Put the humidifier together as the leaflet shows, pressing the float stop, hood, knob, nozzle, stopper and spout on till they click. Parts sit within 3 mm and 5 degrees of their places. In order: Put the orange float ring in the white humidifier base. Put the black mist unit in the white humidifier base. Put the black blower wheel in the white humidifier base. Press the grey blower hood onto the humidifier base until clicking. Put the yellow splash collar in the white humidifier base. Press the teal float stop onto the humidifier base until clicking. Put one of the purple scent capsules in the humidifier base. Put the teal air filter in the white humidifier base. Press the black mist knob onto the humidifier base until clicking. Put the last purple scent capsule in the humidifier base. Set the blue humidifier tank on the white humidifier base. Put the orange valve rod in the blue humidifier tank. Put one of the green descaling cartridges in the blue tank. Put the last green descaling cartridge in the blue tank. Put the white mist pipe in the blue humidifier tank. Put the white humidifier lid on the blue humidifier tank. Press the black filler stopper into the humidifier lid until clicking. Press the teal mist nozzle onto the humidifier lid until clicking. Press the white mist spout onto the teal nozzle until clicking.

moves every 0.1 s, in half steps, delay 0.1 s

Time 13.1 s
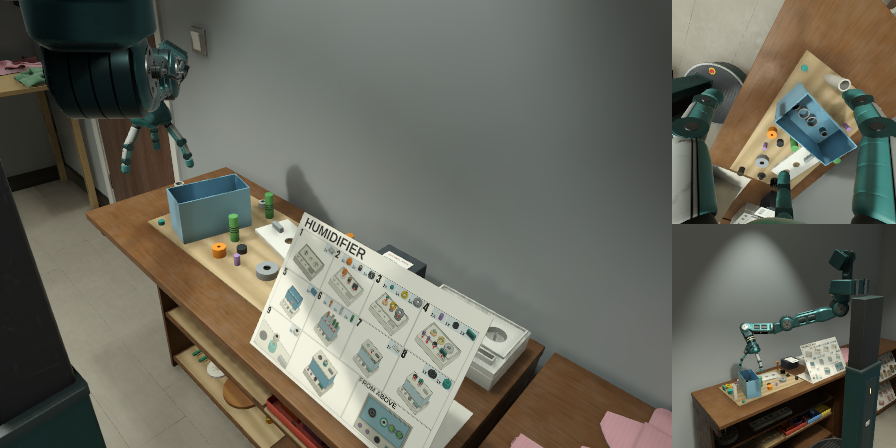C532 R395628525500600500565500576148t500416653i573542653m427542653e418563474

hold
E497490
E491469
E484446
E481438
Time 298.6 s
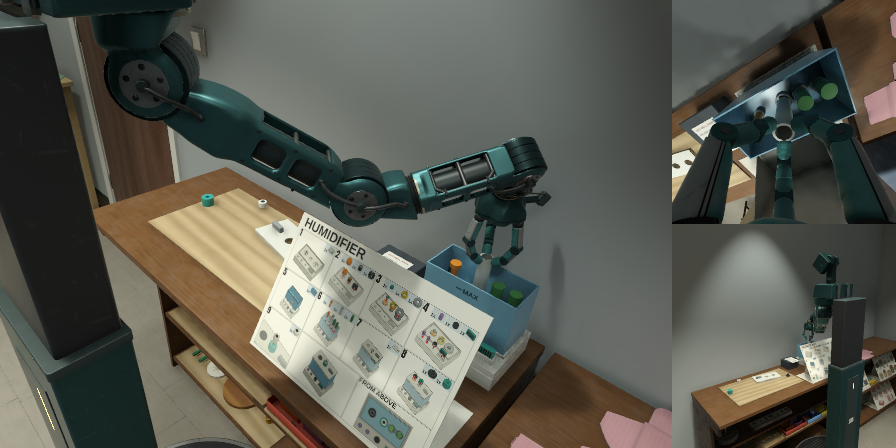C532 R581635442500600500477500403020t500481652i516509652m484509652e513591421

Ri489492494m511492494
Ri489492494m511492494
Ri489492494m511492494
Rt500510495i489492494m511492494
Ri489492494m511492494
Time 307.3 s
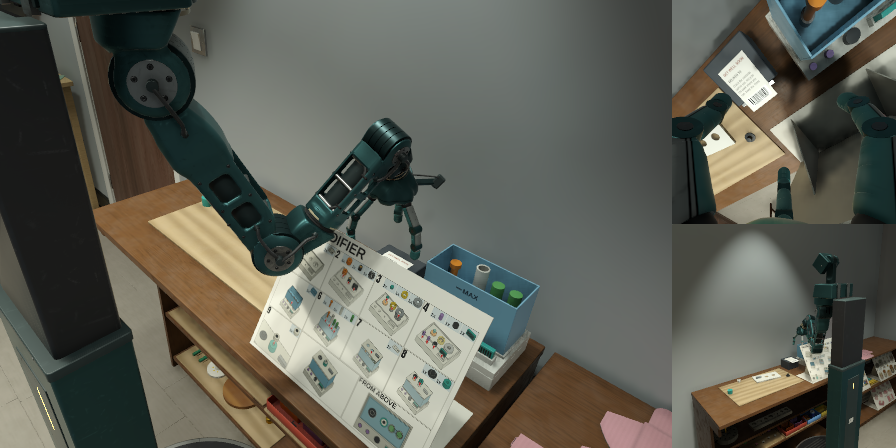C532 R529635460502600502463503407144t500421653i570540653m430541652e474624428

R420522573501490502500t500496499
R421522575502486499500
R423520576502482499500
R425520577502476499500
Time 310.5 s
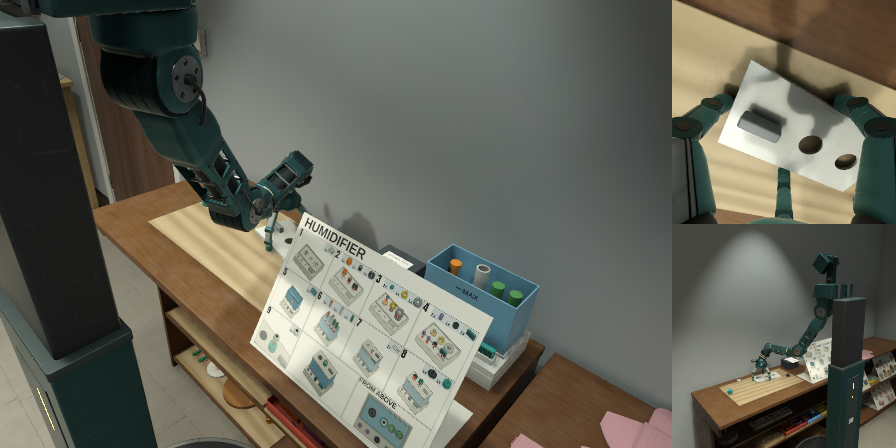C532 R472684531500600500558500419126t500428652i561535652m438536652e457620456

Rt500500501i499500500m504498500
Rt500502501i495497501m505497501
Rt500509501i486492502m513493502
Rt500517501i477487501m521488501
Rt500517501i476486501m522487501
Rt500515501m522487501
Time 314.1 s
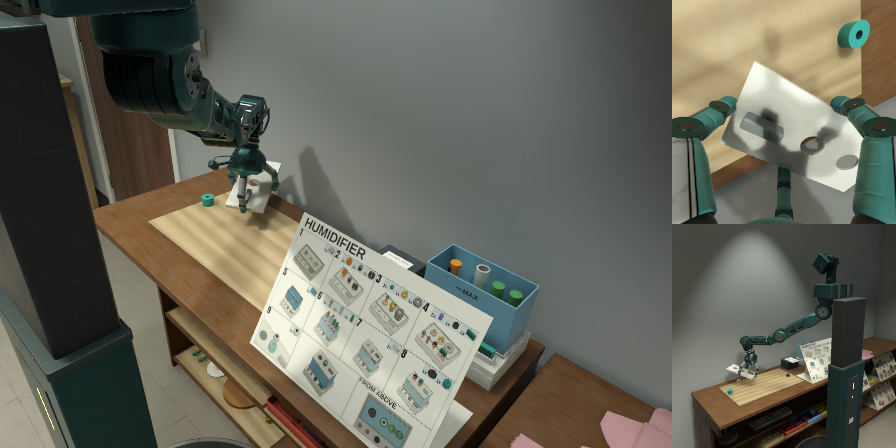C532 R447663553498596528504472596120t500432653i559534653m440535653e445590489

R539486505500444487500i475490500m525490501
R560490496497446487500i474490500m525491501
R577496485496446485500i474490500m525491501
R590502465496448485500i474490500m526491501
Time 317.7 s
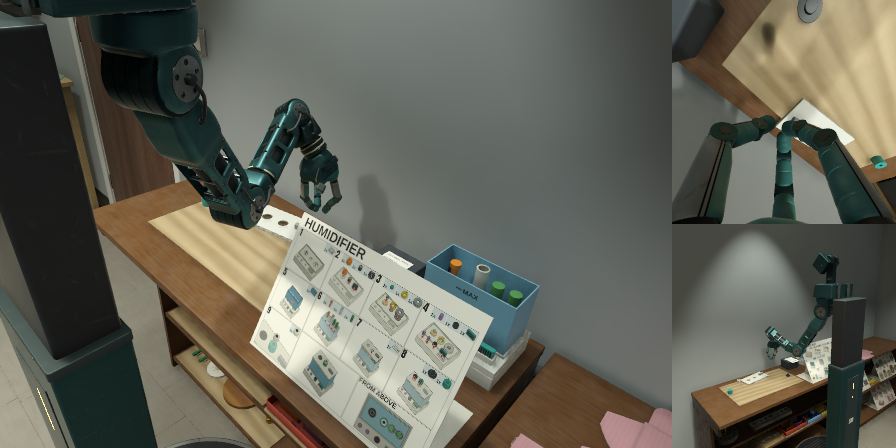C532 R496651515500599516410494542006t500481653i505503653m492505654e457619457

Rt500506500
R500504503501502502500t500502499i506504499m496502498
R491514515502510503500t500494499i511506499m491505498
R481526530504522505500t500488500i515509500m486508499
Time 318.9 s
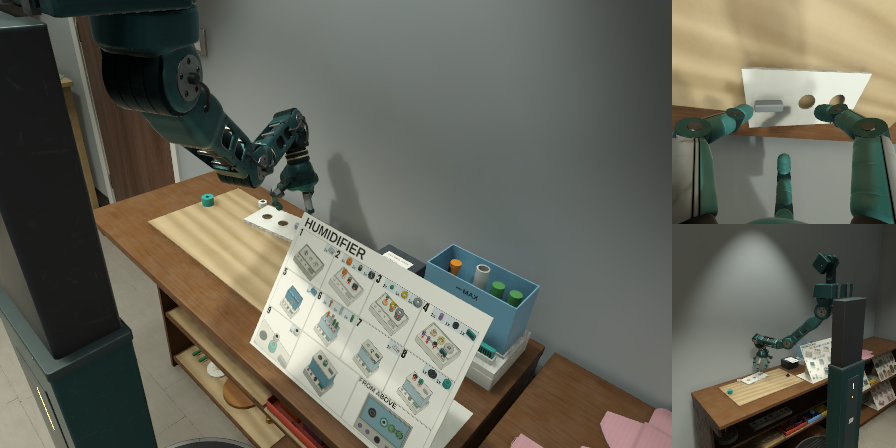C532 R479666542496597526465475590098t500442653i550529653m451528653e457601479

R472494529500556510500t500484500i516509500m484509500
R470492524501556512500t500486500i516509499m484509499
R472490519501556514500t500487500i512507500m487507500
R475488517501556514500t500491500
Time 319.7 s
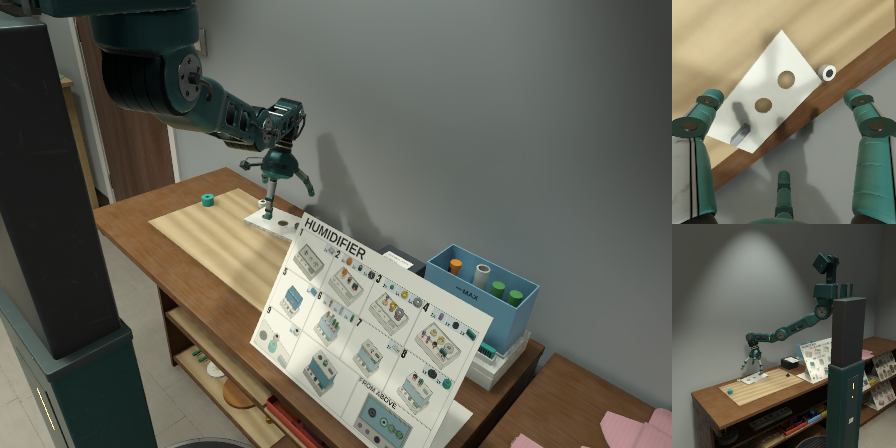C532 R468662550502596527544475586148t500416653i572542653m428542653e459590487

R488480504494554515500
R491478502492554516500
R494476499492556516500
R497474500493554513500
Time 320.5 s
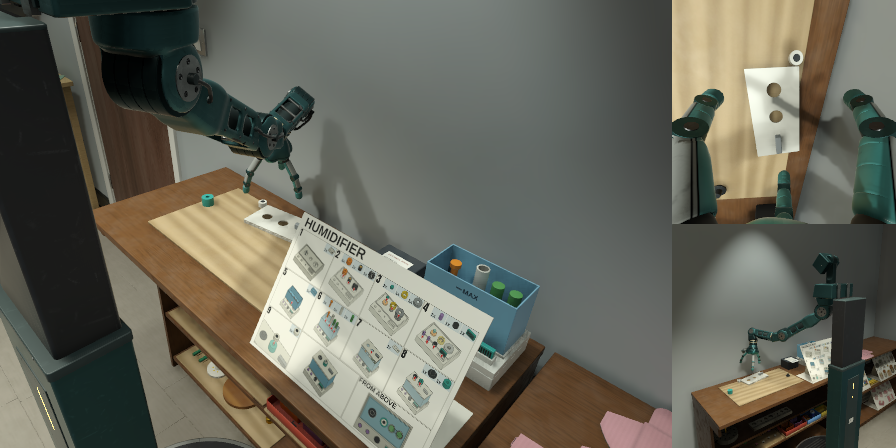C532 R465653550500599516594494534148t500416653i572541653m428542653e462594483

hold
R502500499500502500500
hold
R500500500500500500500
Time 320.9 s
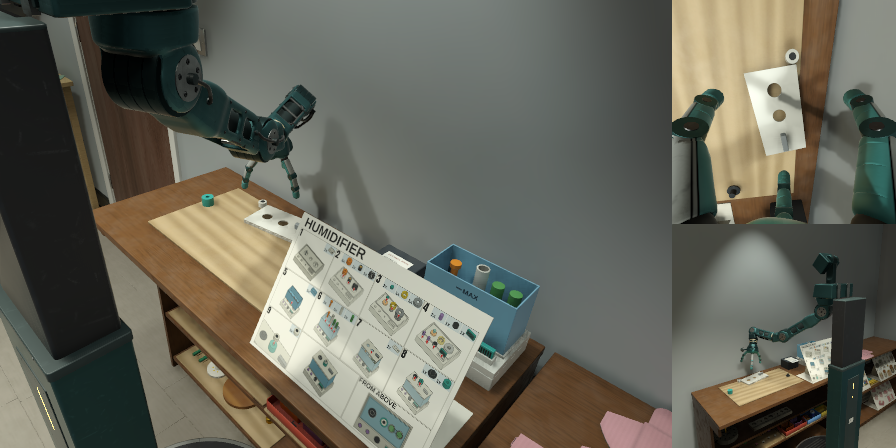C532 R465652549500599516596495529148t500416653i572541653m428542653e462595483

R500498500500502500500
R500494500498510501500
R500492497497518502500
R501488494497526505500
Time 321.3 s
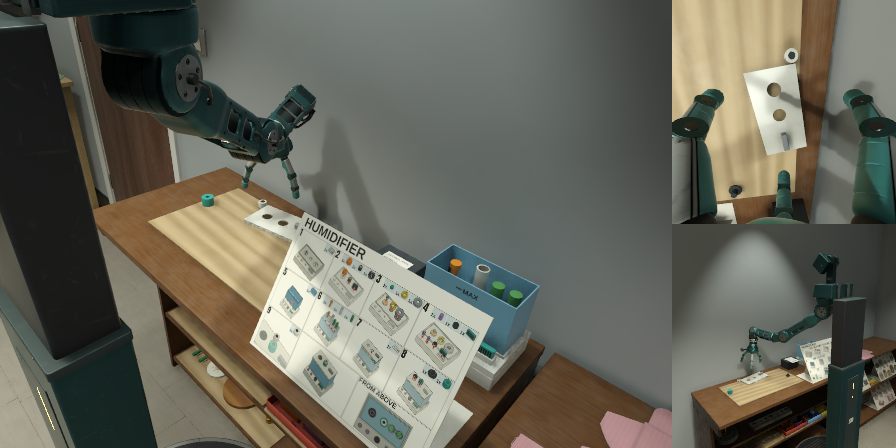C532 R465651549500599515597496524148t500416653i572541653m428542653e462596482

R501484494497534505500
R502480493495546507500
R505478491495554507500
R506482488495556507500
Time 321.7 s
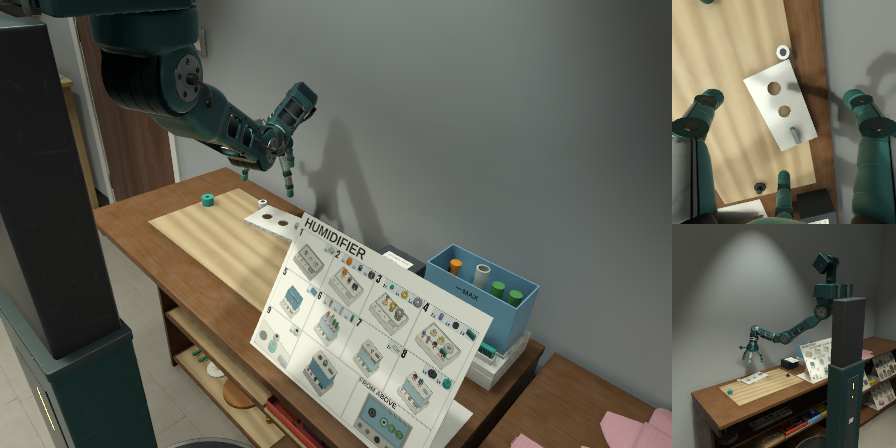C532 R466648548500599511600501495148t500416653i572541653m428542653e462601478

R506486488495556507500
R509490488495556507500
R511494489497558505500
R511500489497558505500
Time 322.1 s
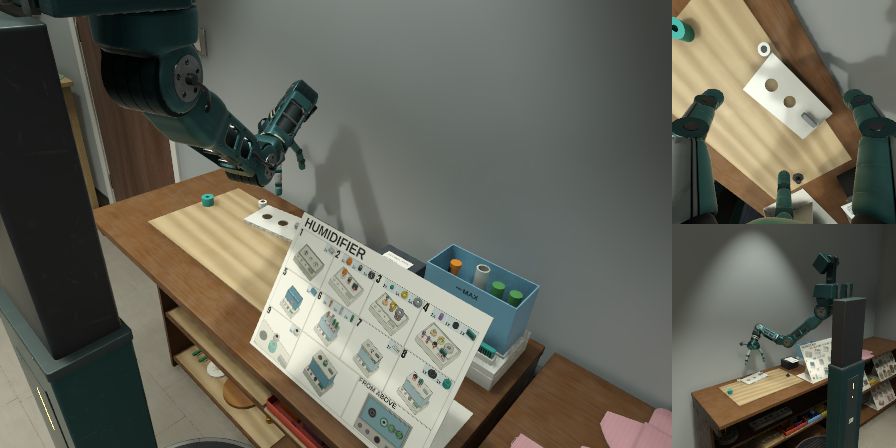C532 R467645545499600508589504454148t500416653i572541653m428542653e461607472

R514506489495556504500
R517512489497556502500
R519518488496556501500
R521528488496558501500
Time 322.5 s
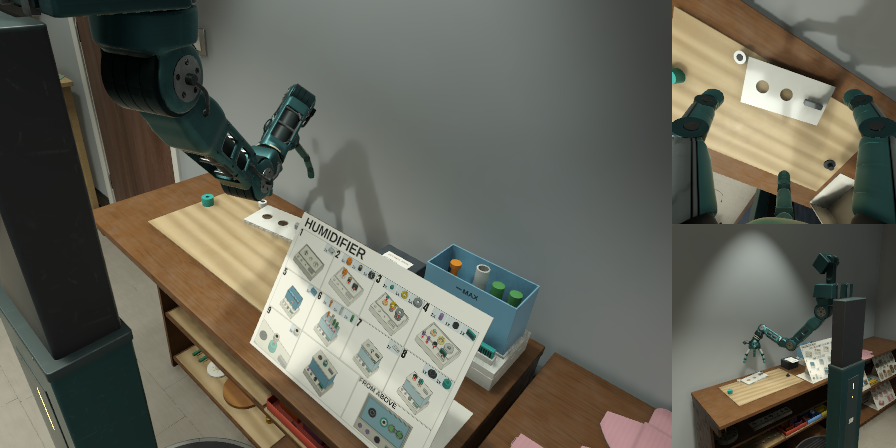C532 R471646543499600506562505421148t500416653i572541653m428542653e459612467

R523536490496556501500
R525548490496556501500
R527562492496556501500
R525576496497554500500
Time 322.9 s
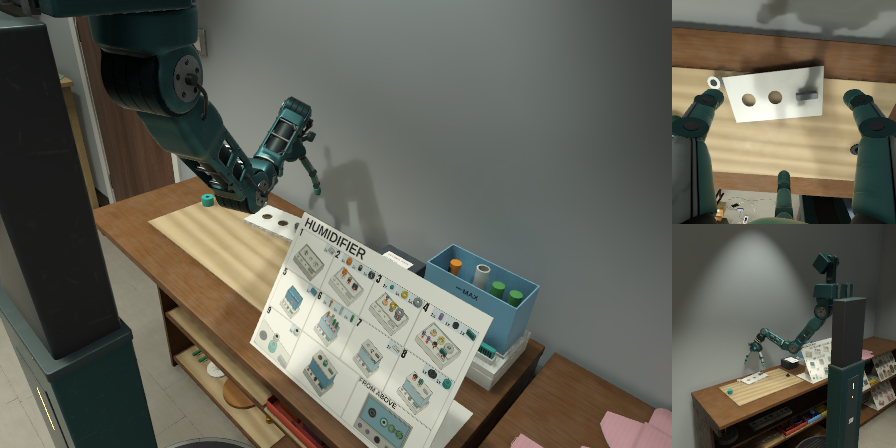C532 R476655541499600502523502403148t500416653i572541653m427542653e458616462

R519582498497548500500
R512574499499532498500
R504556499500514497500
R500532500
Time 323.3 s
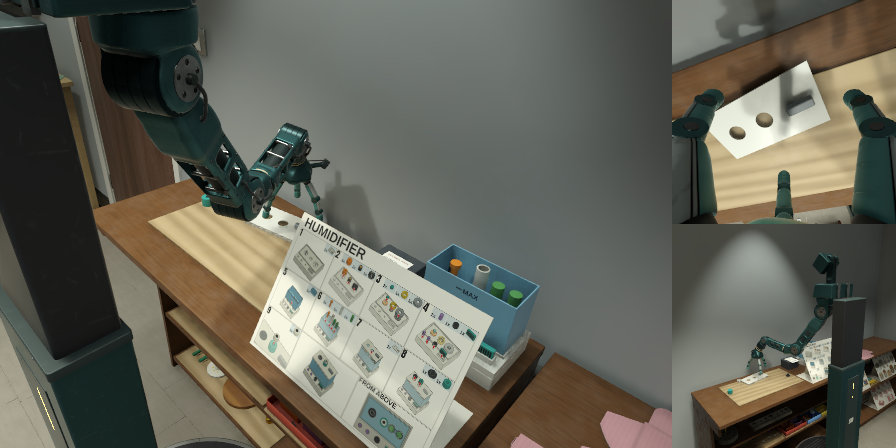C532 R479671540500600500494500400148t500416653i572541653m427542653e456617460

R500512500
R500502500500500500500
hold
R500500500
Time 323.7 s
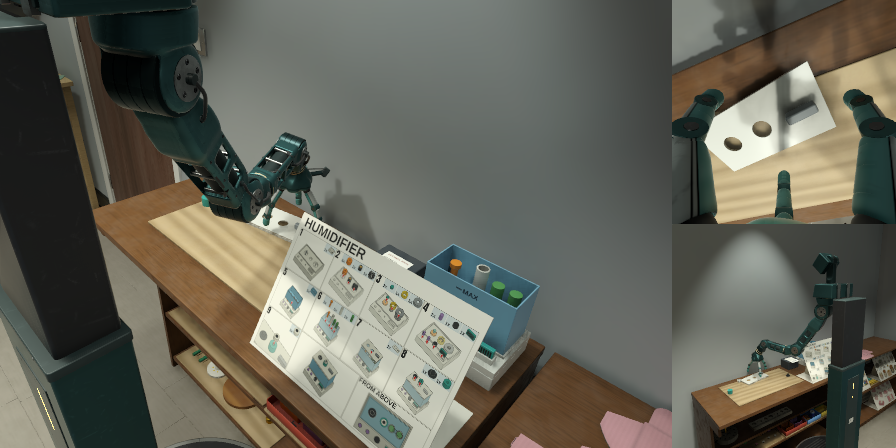C532 R479674540500600500493500400148t500416653i572541653m427542653e456617460

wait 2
R499514498t500503500i498499500m502499500
R499530498t500505500i496498500m504498500
R497536500t500505500m504498500
R498534501t500504500i497498500m503498500
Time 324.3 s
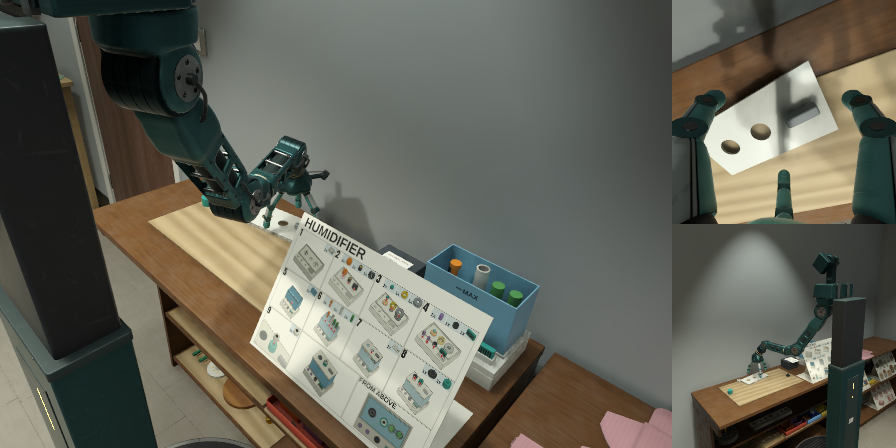C532 R479678540500600500493500400143t500420653i569540653m431540653e456617460

R500528500500500500500i497498500m503498500
R500520500t500502500m503498500
R500510500t500502499i497498499m503498499
Rt500503499m503498499
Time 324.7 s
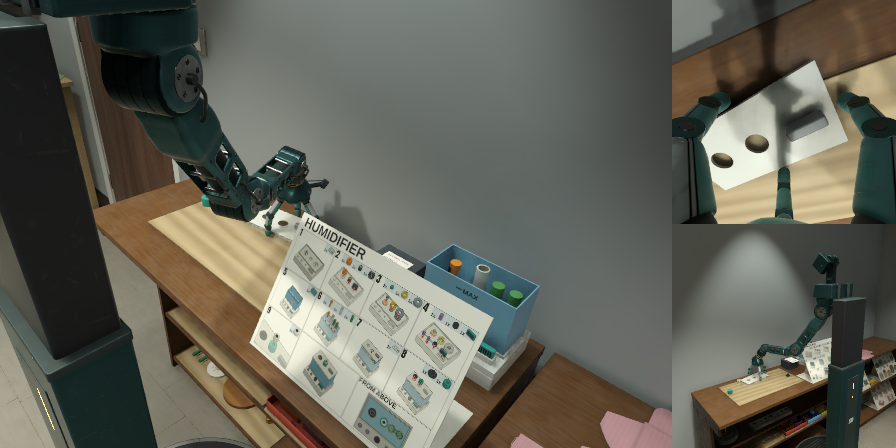C532 R479683540500600500493500400134t500424653i565538653m435538653e456617461

Rt500503500i497498500m504498500
Rt500503500i496498500m505497500
Rt500503500i496497500m505497500
Rt500503500i496497500m505497500
Rt500501501m504498501
Rt500508502i488493502m512493502
Rt500515502i480488502m520488502
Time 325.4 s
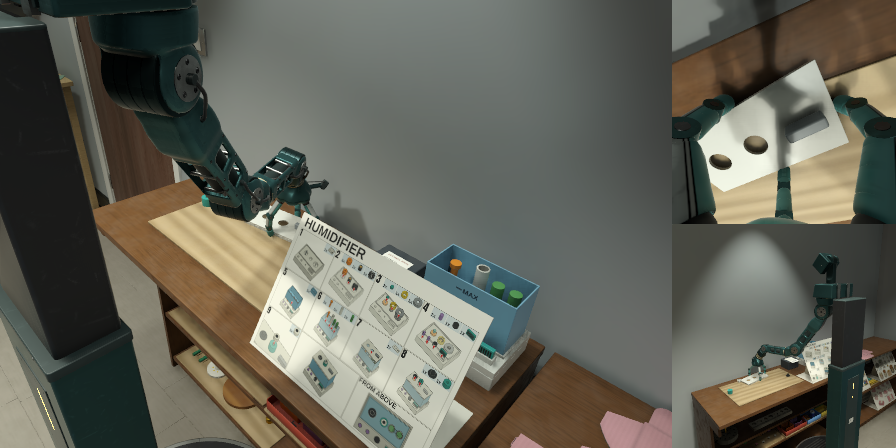C532 R479683540500600500493500400120t500430653i558534653m442534653e456617461

Rt500517501i478487501m523487500
Rt500517501m522487500
Rm522487500
R500498500
R502480499m522487500
R502458493500502500500i484490500m522486500
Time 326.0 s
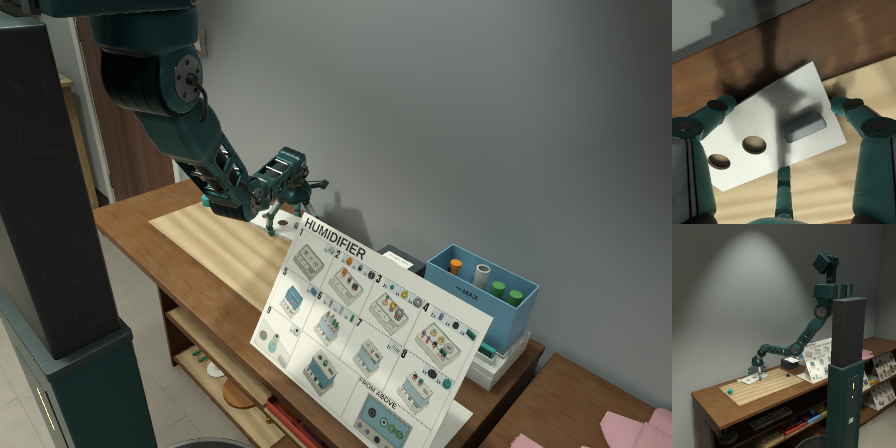C532 R479683540500600500493500400116t500430653i554531653m442534653e456617460

R510436477500504500500t500517501i488493500m523486500
R517426456500508500500m522485500
R528426435500512500500m522485500
R534434420500516500500m522484500
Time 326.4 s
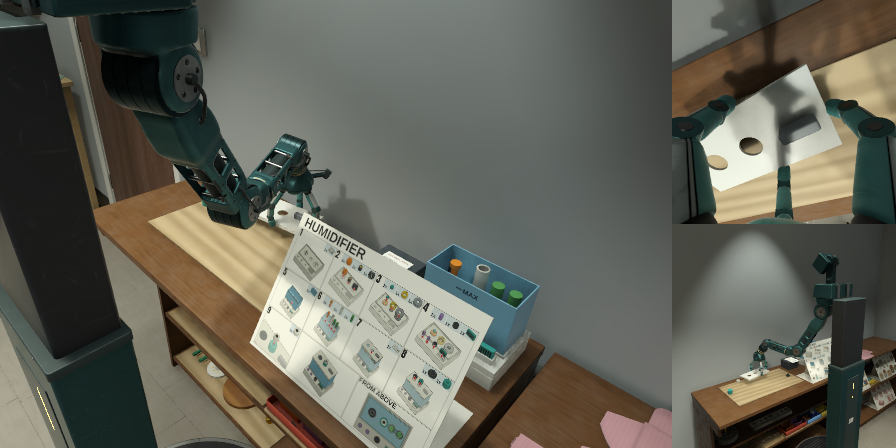C532 R482669534500600500489500401116t500430653i553531653m442534653e456621453

R538442412498518501500m521484500
R539446408498520501500m521483500
R539448408498520501500t499517501m521483500
R541450407498520501500t499517501m521482500
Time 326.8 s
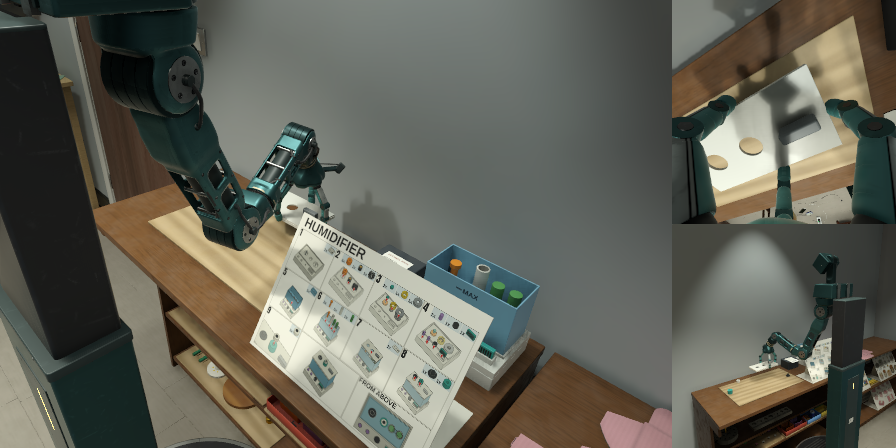C532 R491655512500600501474501403116t500430653i553531653m442534653e456626443

R542452408497520500500t499517501i489492500m521482500
R544454407497520500500t499517501i489492500m520482500
R547458407498520501500t499517501i489492500m520481500
R551462409498518501500t499517501i489492500m520481500
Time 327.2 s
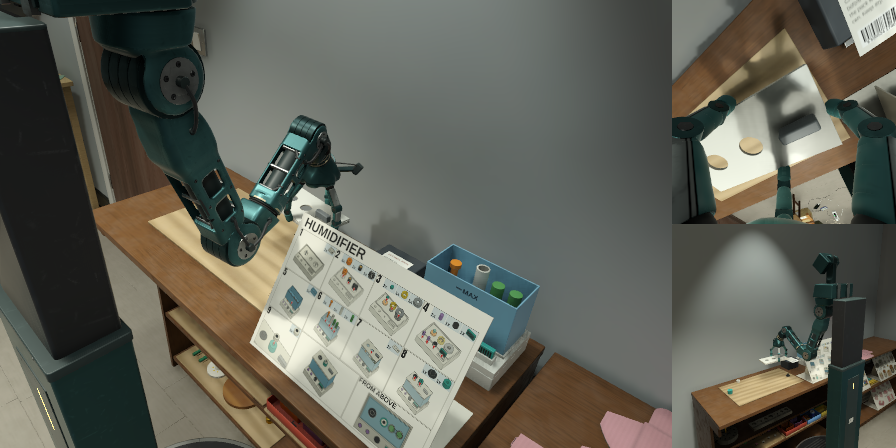C532 R499647495500600501462501408116t500430653i553531653m442534653e458627436

R559468410499516498500t499517501i489492500m520480500
R567472414499512498500t499517501i489493500m520480500
R573474417497508500500t499517501i490493500m520480500
R575474421498506501500t499518501i490493500m519480500
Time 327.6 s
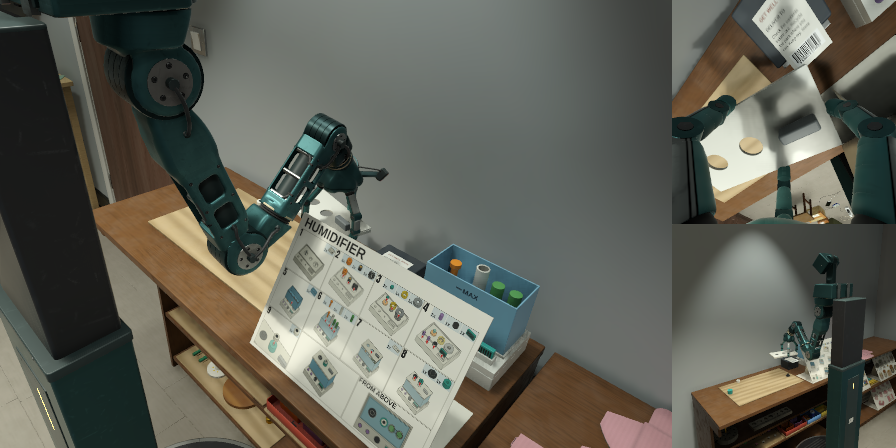C532 R511640476501600501452501412116t500430653i553531653m442534653e464627432

R577474424t499518501i490493501m519480500
R579474425t499517501i491493501m519479500
R580474427499496498500t499517501i491493500m519479500
R581472429499492498500t499517501i491493500m519479500
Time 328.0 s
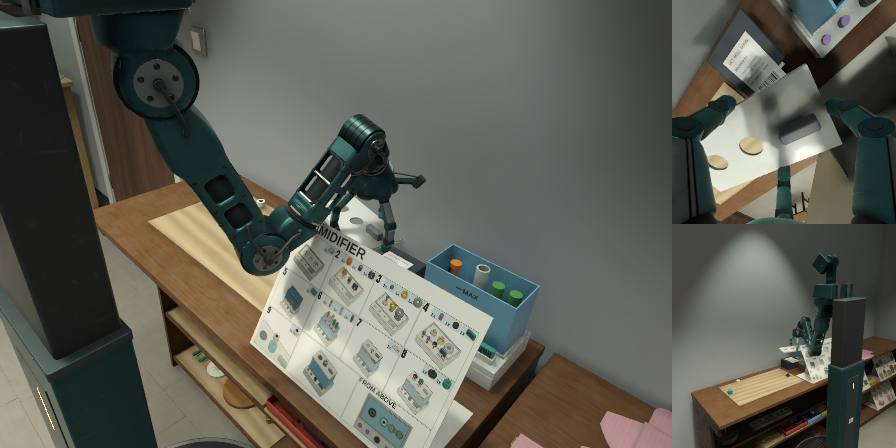C532 R528635460500600501451501413116t500430653i553531654m442534653e477623428

R584474432500488500500t499517501i491494500m519479500
R587474436500484500500t499517501i492494500m519479500
R593474450500476500500t499517501i492494500m518478500
R600474462499472498500t498517501i492494500m518478500
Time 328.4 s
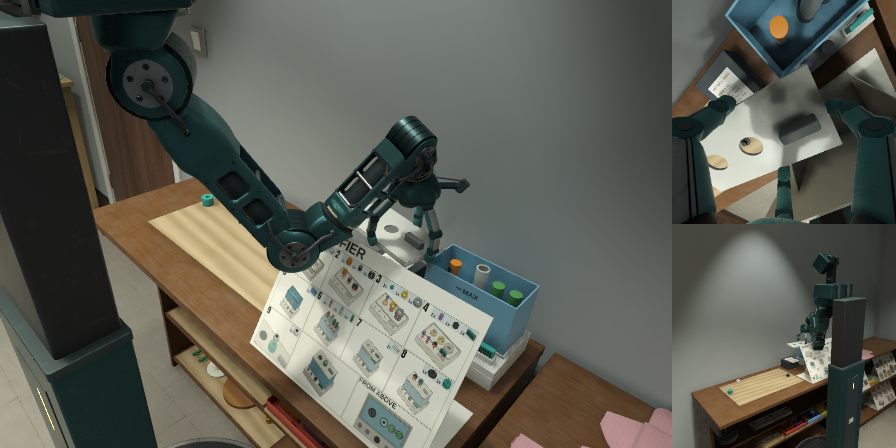C532 R546629446500600501460501408116t500430653i554531654m442534653e493613422

R605476471499474498500t498517501i492494500m518478500
R607478477500480500500t498517501i493494501m518478500
R610486477500490500500t498517501i493494501m519478500
R608500476t498517501i493494500m518479500
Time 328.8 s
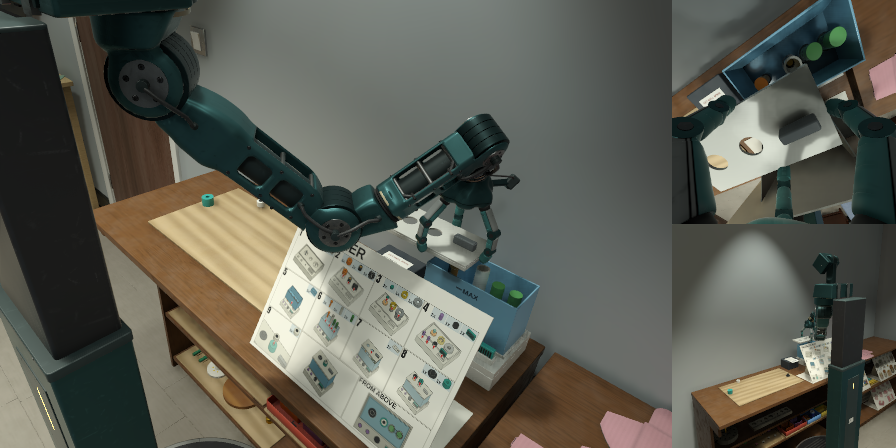C532 R569624439499600500477500403116t500430653i554531654m442534653e510596419

R592526478500504497500t498516501i493494500m518479500
R569548484499506496500t498517501i493494500m519479500
R539556492t498517501i493494500m519478500
R518548496t498517501i493494500m519479500
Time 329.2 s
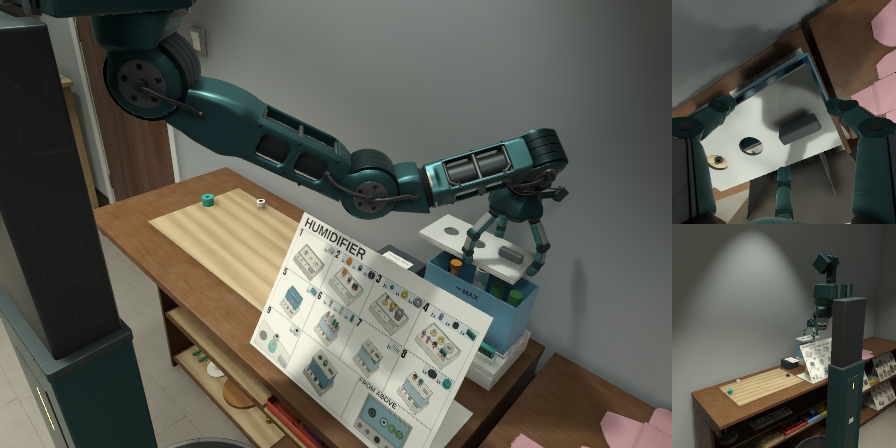C532 R587631435499600500475500403116t500430653i554531654m442534653e518582417

R506530501t498517501i493494500m518479500
R503512500t498517501i493494501m518479500
R500504500t498517501i493494501m519479500
Rt498517501i493494501m519479500
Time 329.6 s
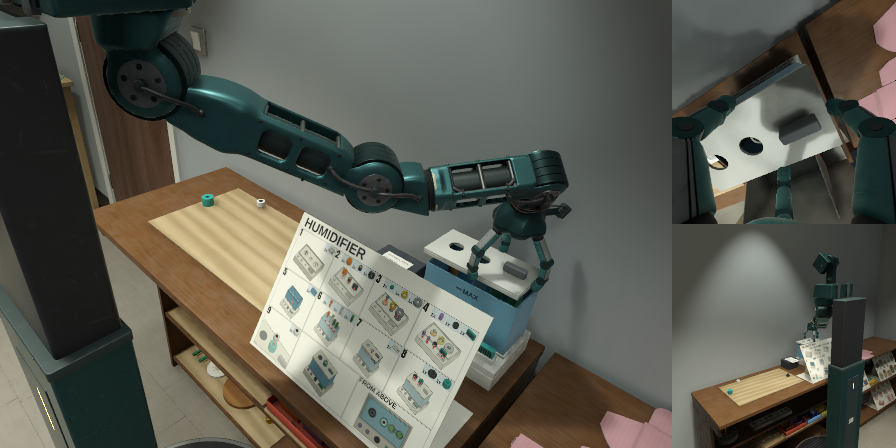C532 R588637435500600500475500403116t500430653i554531654m442534653e518582417

Rt498517501i493494500m518479500
Rt498517501i493494500m518479500
Rt498517501i493494500m519479500
Rt498517501i493494500m519479500
Rt498517501i493494500m519479500
R502502496505498496500t498517501i493494500m518479500
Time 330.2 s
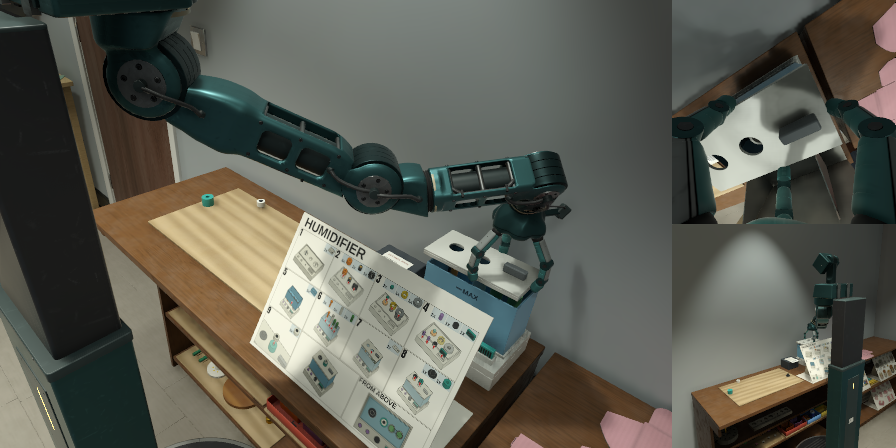C532 R588637435500600500475500403116t500430653i554531653m442534653e518583417

R503504490507498492500t498517501i493494500m518479500
R501510492t498517501i493494501m519479500
R499512498t498517501i493494501m519479500
R498512501t498517501i493493500m519479500
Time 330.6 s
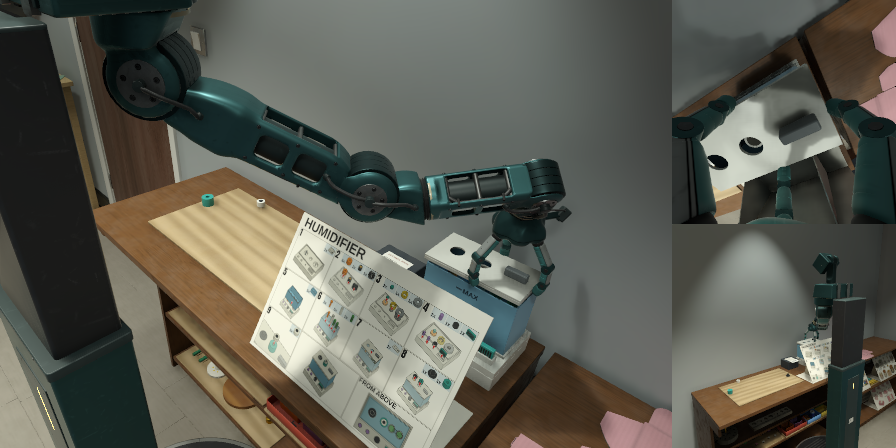C532 R589639434504600503476504403116t500430653i554531654m442534653e516585415

R498512501t498517501i493493500m518479500
R500508500t498517501i493493500m518479500
Rt498517501i494493500m519479500
R503502500t498517501i494493500m519479500
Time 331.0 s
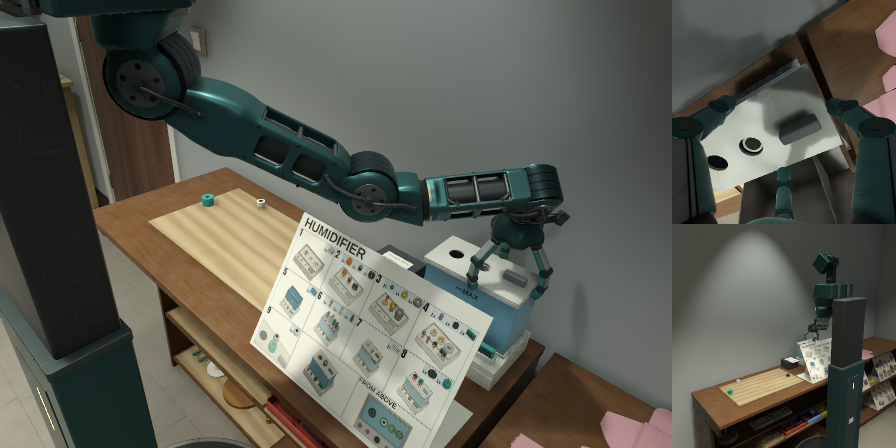C532 R589640434504600503476504403116t500430653i554531653m442534653e516585415

R506504501t498517501i494493500m519479500
R507506502500500503500t498517501i494493501m519479500
R504508502497500505500t498517501i494493501m519479500
R501510502497500505500t498517501i494493500m518479500
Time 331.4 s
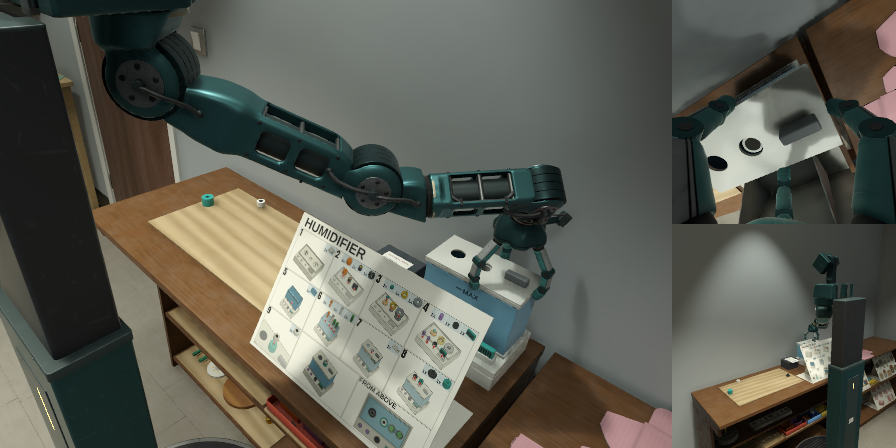C532 R590641434502600502476503403116t500430653i554531654m442534653e519580416

R500514500498498504500t498517501i494493500m518479500
R498516501t498517501i494493500m518479500
R497518500498500501500t498517501i494493500m518479500
Rt498517501i494493500m518479500
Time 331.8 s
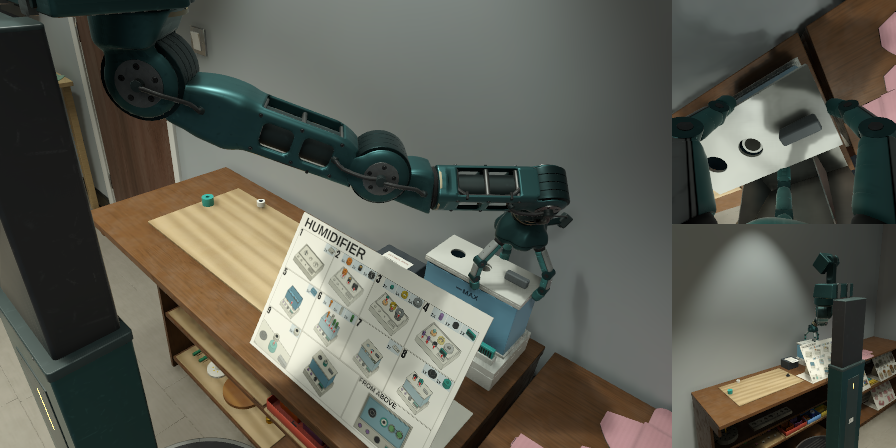C532 R589641434500600502476502403116t500430653i554531653m442534652e520577416

R498518501t498517501i494493500m519479500
Rt498517501i494493500m519479500
Rt498517501i494493500m518479500
Rt498517501i494493500m518479500
Rt498517501i494493501m518479501
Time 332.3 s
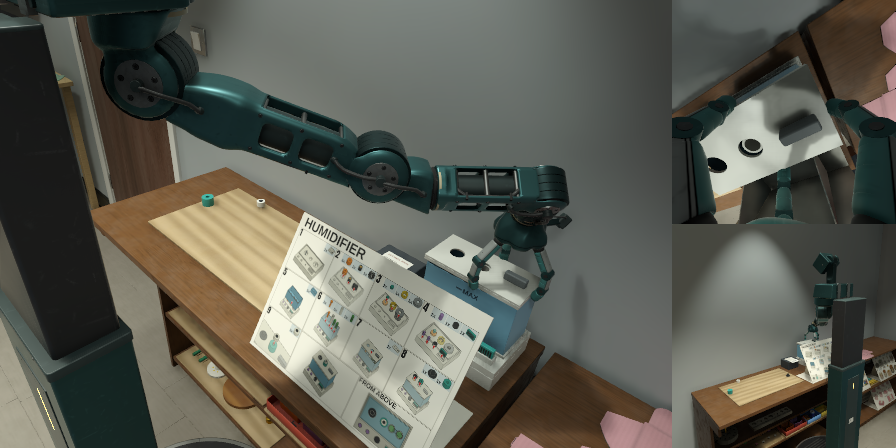C532 R589641434500600503476502403116t500430653i554531653m442534652e520577416

R501516502t498517501i494493501m519479501
R500506500t498517502i494493501m519479501
R498494501500500500500t498517501i494493500m518479500
R500488503t498517501i494493500m519479500
R501484502t498517501i494493500m519479500
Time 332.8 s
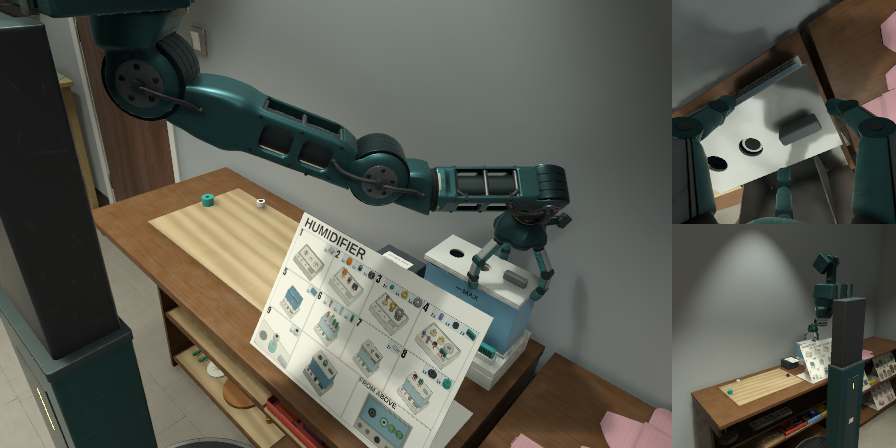C532 R589640434499600503476503403116t500430653i554531653m442534652e519579415

R500484500t498517501i494493500m519479500
R497488500t498517501i494493500m519479500
Rt498517501i494493500m519479500
Rt498517501i494493500m519479500
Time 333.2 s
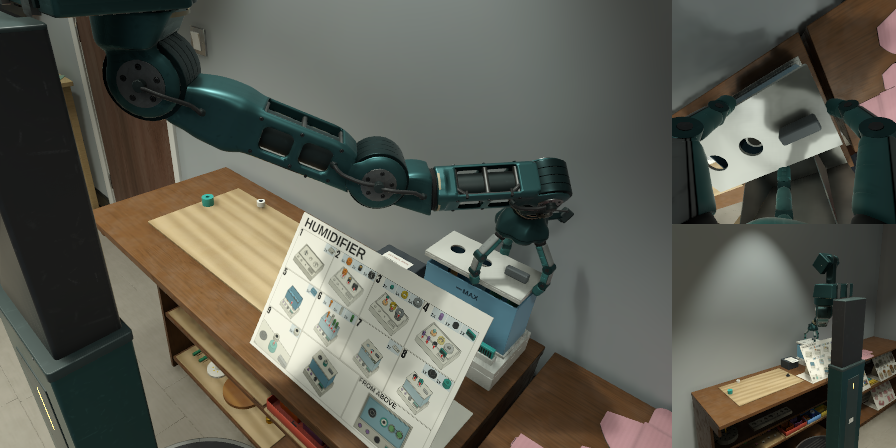C532 R589638434500600502476502403116t500430653i554531653m442534652e519580416

Rt498517501i494493500m519479500
R500498500t498517501i494493500m519479500
Rt498517501i494493501m519479500
Rt498517501i494493501m519479500
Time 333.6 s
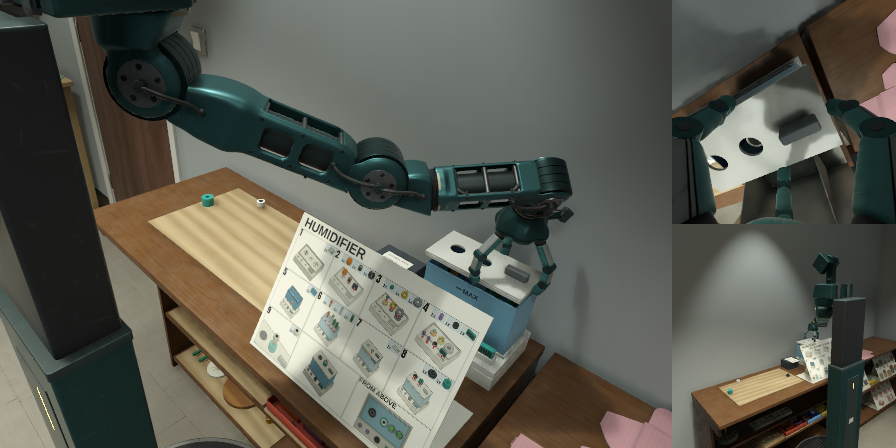C532 R589638434500600502476502403116t500430653i554531653m442534652e519580416

R500500500t498517501i494493500m519479500
R499502498501500494500t498517501i494493500m519479500
R498506497501502492500t498517501i494493500m519479500
R495508497501502494500t498517501i494493500m519479500
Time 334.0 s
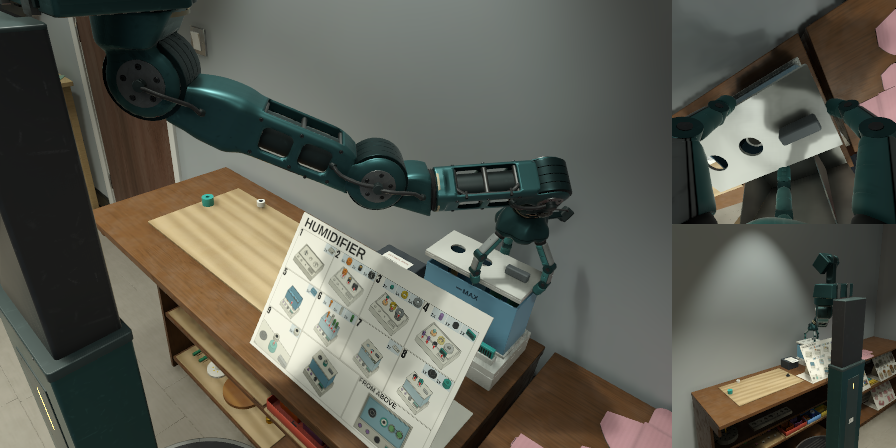C532 R589638434502600503476503403116t500430653i554531653m442534652e517584415

R499508498500500497500t498517501i494493500m519479500
R500510500t498517501i494493500m519479500
R500510500t498517501i494493500m519479500
R500506500t498517501i494493501m519479500
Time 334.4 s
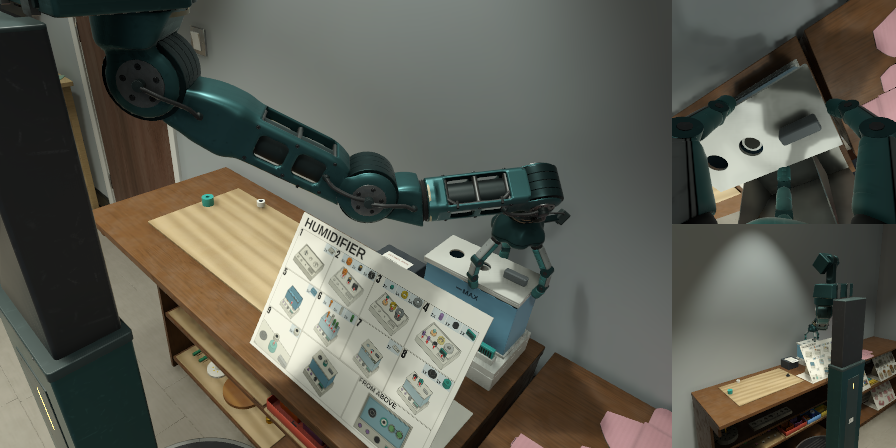C532 R589640434504600503476504403116t500430653i554531653m442534652e516586415

R500504500t498517501i494493501m519479500
R503500500t498517501i494493500m519479500
R506500501t498517501i494493500m519479500
R506502501500500503500t498517501i494493500m519479500
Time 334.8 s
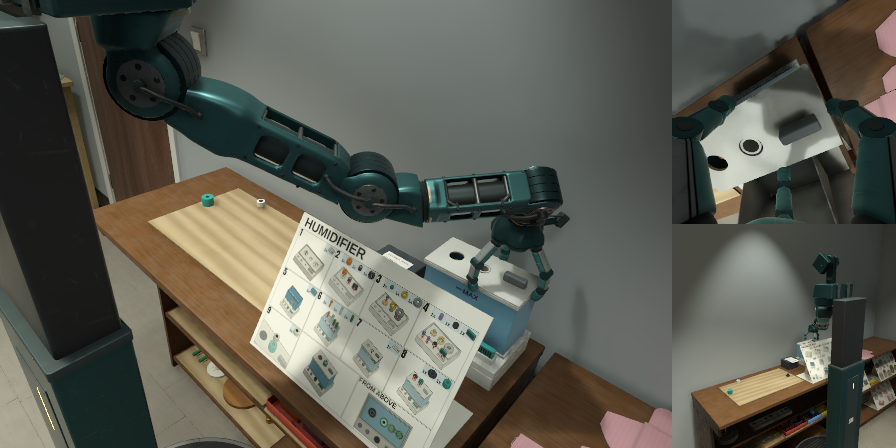C532 R589641434504600503476504403116t500430653i554531653m442534652e517584415

R503506500499500506500t498517501i495493500m519479500
R501506502497500505500t498517501i495493500m519479500
R498506501498500504500t498517501i495493500m519479500
R498506501500500503500t498517501i495493500m519479500
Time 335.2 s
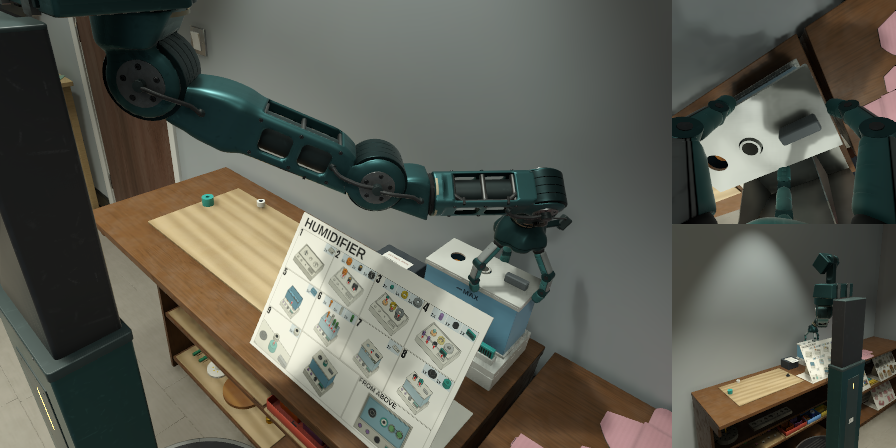C532 R590642434501600501476501403116t500430653i554531653m442534652e519579416

R497506500t498517501i494493501m519479500
R497504500t498517501i494493501m519479500
Rt498517501i494493501m519479500
R500500500t498517501i495492500m519479500
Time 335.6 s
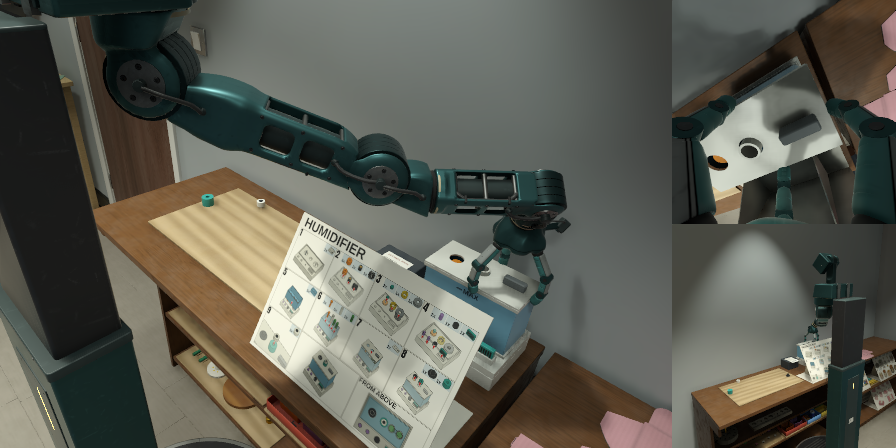C532 R589644434500600501476501403116t500430653i554531653m442534652e519578416

Rt498517501i495492500m519479500
Rt498517501i495492500m519479500
Rt498517501i495492500m519479500
Rt499513501i496494500m515484501
Rt499504501i499498500m505495501
Rt500499500i501500500m499500500
R500498500t500499500i501501500
Rt500499500i502501500m499501500
Rt500498500i502501500m498501500
